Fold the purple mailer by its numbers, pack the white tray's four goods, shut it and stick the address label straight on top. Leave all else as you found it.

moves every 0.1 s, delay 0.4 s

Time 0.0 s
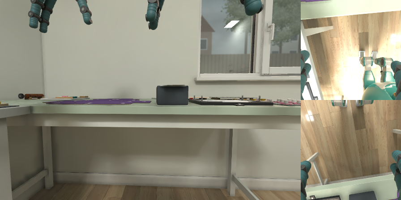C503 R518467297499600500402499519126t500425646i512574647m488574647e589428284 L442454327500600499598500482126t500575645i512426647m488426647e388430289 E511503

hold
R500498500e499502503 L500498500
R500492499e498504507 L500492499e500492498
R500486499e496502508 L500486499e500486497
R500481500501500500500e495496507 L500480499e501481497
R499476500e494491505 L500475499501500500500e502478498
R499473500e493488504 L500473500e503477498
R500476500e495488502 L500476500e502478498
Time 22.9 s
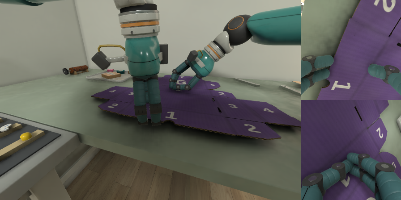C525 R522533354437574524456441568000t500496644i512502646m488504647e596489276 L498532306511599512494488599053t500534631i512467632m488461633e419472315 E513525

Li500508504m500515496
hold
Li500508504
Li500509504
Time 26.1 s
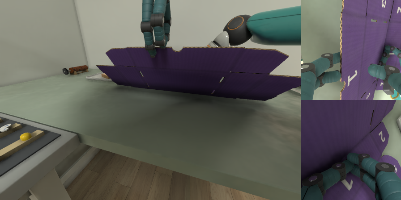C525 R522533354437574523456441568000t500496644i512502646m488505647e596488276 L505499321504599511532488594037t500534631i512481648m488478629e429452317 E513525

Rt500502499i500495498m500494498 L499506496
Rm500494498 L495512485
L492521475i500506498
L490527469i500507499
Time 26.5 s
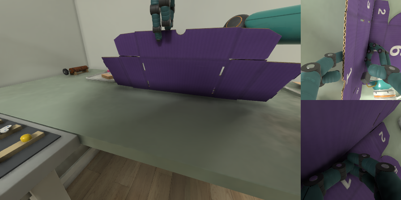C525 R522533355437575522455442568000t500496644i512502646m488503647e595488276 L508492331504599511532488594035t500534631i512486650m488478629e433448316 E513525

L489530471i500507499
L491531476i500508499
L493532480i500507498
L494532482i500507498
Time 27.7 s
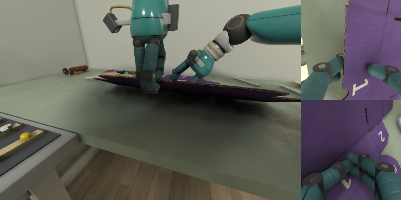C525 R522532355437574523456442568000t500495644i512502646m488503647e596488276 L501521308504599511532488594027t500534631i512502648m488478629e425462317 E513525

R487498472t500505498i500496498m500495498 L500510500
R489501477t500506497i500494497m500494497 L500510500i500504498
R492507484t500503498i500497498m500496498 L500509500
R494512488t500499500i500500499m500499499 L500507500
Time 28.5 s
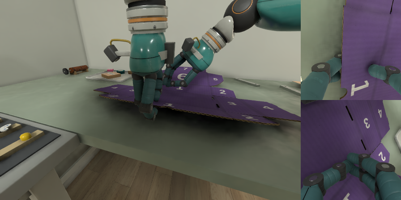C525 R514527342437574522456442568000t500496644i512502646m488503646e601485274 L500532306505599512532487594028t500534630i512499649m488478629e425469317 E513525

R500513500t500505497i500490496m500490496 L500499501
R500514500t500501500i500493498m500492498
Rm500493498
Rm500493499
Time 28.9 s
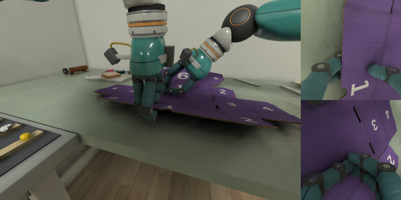C525 R513532340437574523456441568000t500497643i512504646m488504646e602487273 L500533306505599512532487594029t500534630i512499648m488478629e425469317 E513525

hold
hold
L500493505500501500500
L500488509500502500500
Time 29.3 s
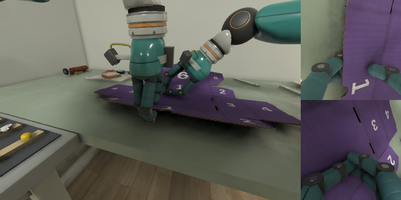C524 R513532341436573524456440567000t500498643i512503647m488504646e602488273 L500533306505599511532488594028t500534631i512500648m488478629e425470317 E513525

L501485512500502501500
L503484515
L505485518
L506487521500500500500
L507490522503500499500
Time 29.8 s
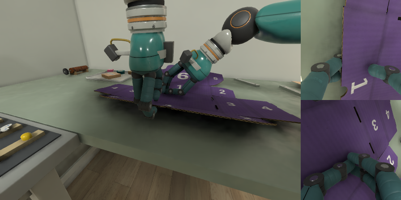C524 R513532341436573524457440567000t500498643i512503647m488504646e602488273 L500531307505599511534488593029t500534631i512498649m488478629e424468317 E513525

L507493523506500498500
L508497523507500497500
L507500521508500497500
L506503519510501497500
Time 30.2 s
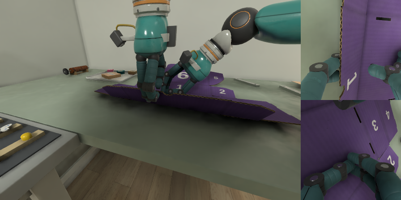C524 R513532341436573524457440567000t500498643i512503647m488505647e602488273 L501525313504599511535488593032t500534631i512493651m488478629e425465317 E513525

L506505517510501497500
Rt500501499 L505506515509500497500
L504507513508500497500
L503507509505500498500
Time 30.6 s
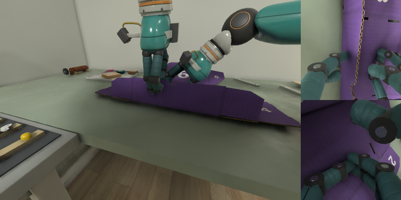C524 R513532341436573524457440567000t500498644i512503647m488505647e602488273 L504523321508598520534478592033t500534631i512489652m488478629e426464317 E513525

hold
L500502502498500500500
L498498497495500502500e500493500
L497496492492500503500
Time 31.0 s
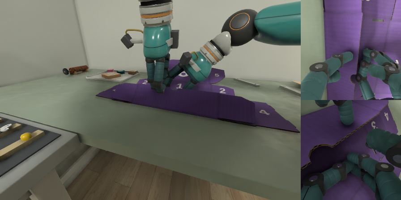C524 R514533341436573524457440567000t500497644i512502647m488506648e602488273 L507525327512594533533465588030t500534631i512495650m488478629e426466317 E513525

L495496488490500503500
L494499485489500504500
L494501484490500504500
L494503483493500502500
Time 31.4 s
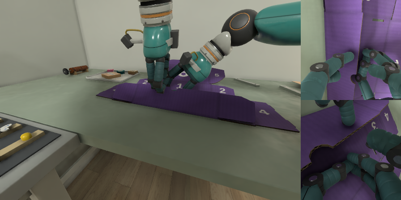C525 R514533341436573524457440567000t500496643i512502647m488506648e602488272 L506524327511595531533467589029t500534631i512498649m488478629e426465317 E513525

L493506484495500501500
L494508486497500501500
L496508489
L498505494499500501500
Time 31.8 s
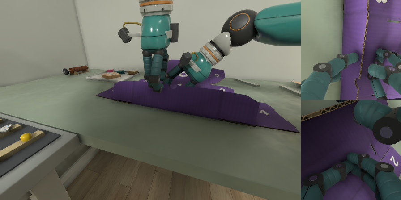C525 R513533341436573524457440567000t500496643i512502647m488506648e601488272 L504523320506598516534483592026t500534631i512504647m488478629e426463317 E513525

L499502499
hold
hold
L496494495500501500500t500505507i500474499m500483511
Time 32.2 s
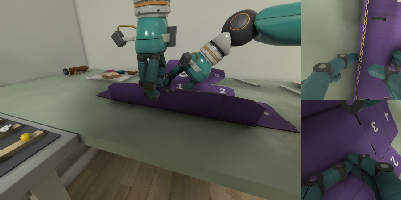C525 R513533341436573524457440567000t500496643i512502647m488506648e601488272 L501526313505599512534487593026t500534631i512504647m488478629e425465317 E513525

L491487489500501499500i500459494
L484481495497497496500
L478478505494494494500
L476480518493491492500i500489498
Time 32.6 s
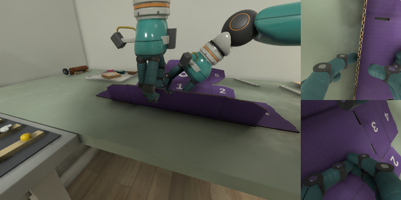C525 R513533341436573524457440567000t500496643i512502647m488506648e601488272 L501526312504599511535488593027t500534631i512503647m488478629e425465317 E513525

L477483527492488490500i500495499
L476485531491487490500t500501500
R499508498 L476485532491487490500
R499501498 L478486532492488489500e473495483
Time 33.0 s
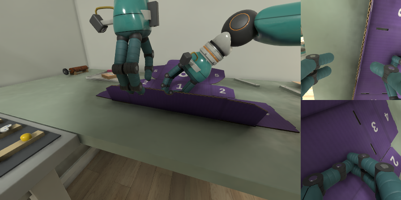C525 R513533341436573524457440567000t500496643i512502647m488506648e601488272 L493517312510599506529491595059t500539639i512465641m488462640e415461314 E513525

R499493497499499498500 L481488532492488489500e479496486
R497489496504498496500 L488492531492487489500
R496490496510498494500t500501500i500499499m500498498 L495496529491487490500
R495495495513498492500 L501501529491488490500
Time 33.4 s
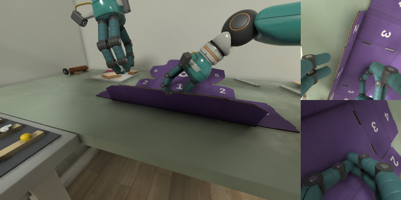C525 R514533341436574524456441568000t500496644i512502647m488506648e602488272 L484510325526597497508501600061t500540639i512461640m488461640e399459307 E513525

R495499493514497491500t500503499i500498498m500498498 L506505529492488489500
R494500493515497491500t500504498i500496498m500496498 L509507529492487489500
R494500493515497491500t500506497i500495497m500494497 L510507528492487489500
R494500493515497491500t500507497i500494497m500493497e499497501 L509506528492488490500e509512506
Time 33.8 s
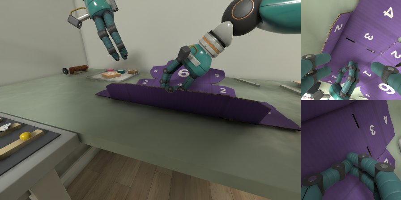C525 R512529339441576529450438561000t500495644i512502647m488503647e603485273 L480506338542590491490514598062t500540639i512461640m488461640e393459303 E513525

R494500493515497491500t500501500i500498499m500497499 L509506528492488490500e511512506
R494499493515497491500t500499501i500499500m500499500 L510507528492487489500e511514506
R494500493514497492500t500499500i500501500m500499499 L510508528492487489500e512515506
R495502494512497492500t500499500m500499499 L509507528492488489500e513516506
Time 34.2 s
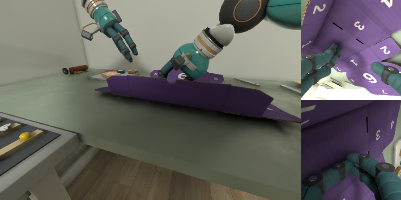C525 R510529336450575544439434543000t500496644i512502646m488503646e603483273 L484508351558581490475530592062t500540639i512461640m488461640e396466305 E513525

R496503496511497493500 L509505528492488489500e515515506
R497509497507499496500i500499499m500498499 L510507528491487489500e516516506
R499513499 L510508527492487490500
R500514499 L511519525493490491500
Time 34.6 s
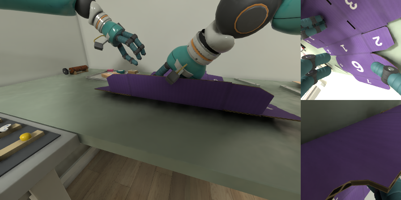C525 R507529333458570558428435526000t500495644i512503646m488503647e602484273 L489511364572569492465546582062t500540639i512461640m488461640e401472308 E513525

R500509500 L513527523495492493500
Rt500502499i500495499m500494498 L516536516
Rt500502499i500494499 L518535509
L523522500
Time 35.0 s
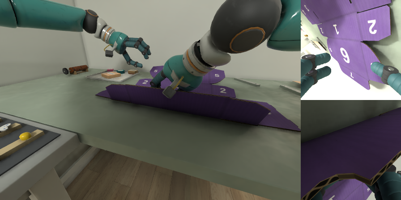C525 R506532333461567563425437520000t500495644i512503646m488503646e601488273 L493514376583556499460562568062t500540639i512461640m488461640e409478311 E513525

L528508492e507503500
L529501489500499500500e503500500
L527500490e504501501
L520501493e504501501
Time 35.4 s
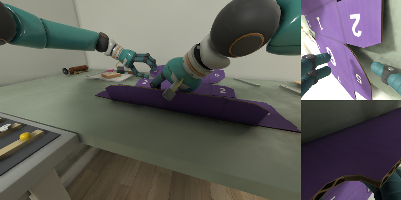C525 R506533333460566564425436519000t500496644i512503646m488502646e601489273 L501528382585552501459566563062t500540639i512461640m488461640e422487313 E513525

R500507500499500499500 L511500496
L504499499
Rt500500501i500496499m500497499
hold
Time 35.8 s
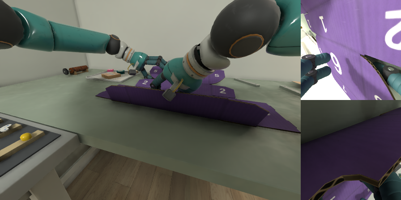C525 R506533333460566564425436519000t500495644i512503646m488502646e601489273 L513529377585552501459566563062t500540639i512461640m488461640e425489313 E513525

Rt500501500
Rt500503499i500494498m500495498 L500499500500501500500
L499496498502503500500
L498493495505505500500
L497488491507508500500
L496484488509510500500
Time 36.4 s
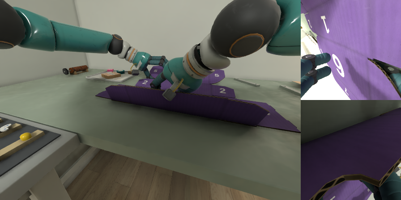C525 R506533333460566564425436519000t500495644i512503647m488503647e601489273 L515529377585552502459566563062t500540639i512461640m488461640e425489313 E513525

L496483486511512500500
L494485486512513500500
L493488486513513500500
L492491486513513499500
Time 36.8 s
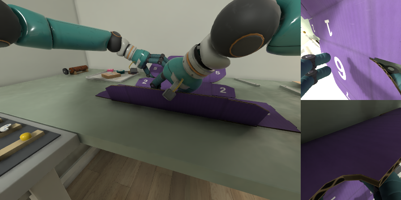C525 R506533333460566564425436519000t500496644i512503646m488502647e601489273 L514526374585552498464561570062t500540639i512461640m488461640e423488313 E513525

L492492486513514498500
L492493485512514499500e490496498
L491495483512514499500t500498500e488496497
L489497482512514498500e487500495
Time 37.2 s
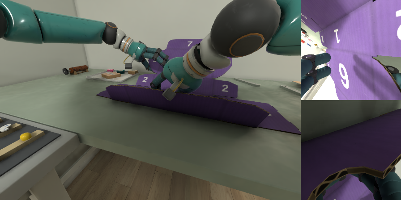C525 R506532333460566564425436519000t500496644i512503646m488502647e601489273 L511520367585553492478548585062t500540639i512461640m488461640e417486312 E513525

L488499481512514498500t500496500e487502494
R501509500499500499500 L488502479512514498500t500495500e487503493
L488506477512514497500t500494499e486506491
L487511475512514496500t500493499e485509490
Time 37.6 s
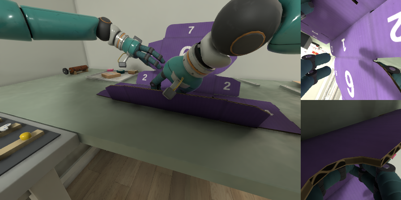C525 R506532333460566564425436519000t500496644i512503646m488502647e601489273 L507517361584552485497531595065t500543639i512461640m488461640e412486310 E513525

R500507501 L487517475510513496500t500492499e486511489
L488523477508511497500t500492499
L491521483506507498500
L494518489503504499500
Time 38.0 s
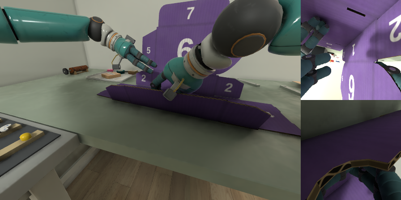C525 R506533333459566563425436518000t500496644i512503646m488502647e601489272 L501518352583551478517513598066t500544640i512461640m488461640e406488307 E513525

L498508499500501501500t500498500e502509498
L502502507499500504500t500499500e509505504
Rt500500499i500496499m500497499 L506498516499499507500
Rt500500499 L509495523499497509500t500501500
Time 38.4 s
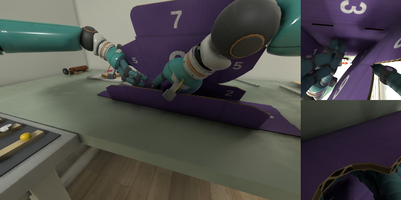C525 R506533333459566563425436518000t500496644i512503646m488502647e601489273 L497525342582550472533498594059t500537638i512461640m488461640e400493302 E513525

Rt500501500 L510498526499497511500t500502501
Rt500503499i500495498m500495497 L508505527499497513500t500503501
L504510524499496513500
L499512519500496511500
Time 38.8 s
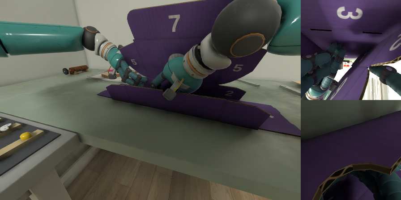C525 R506532333459566563425436518000t500495644i512503646m488502647e601489273 L497525345580554472534498594058t500537638i512461640m488461640e403493304 E513525

Rm500496498 L497510513500497508500
L497506509
L498504505500499502500
hold
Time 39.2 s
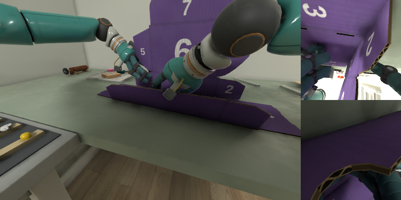C525 R506533333460566563425436518000t500495644i512503646m488502646e601489273 L500526356571566475529505596061t500539639i512461640m488461640e414488311 E513525

hold
hold
hold
Lt500500499
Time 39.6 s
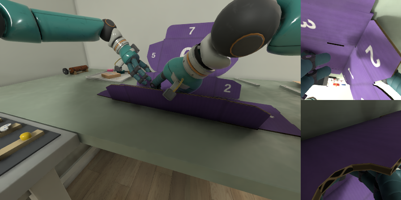C525 R506533333459566563425436518000t500495644i512503646m488502646e601489273 L499529360566571477526507596061t500540639i512461640m488461640e418487312 E513525

L500501500
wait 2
R501497500t500502499i500495499 L499501501500500501500t500504504i500496505m500496506
R502489500498500498500t500495501i500503501m500504500 L498501501t500504506
R506485499494500496500t500481502i500519501m500518501 L498500502499499502500m500497504
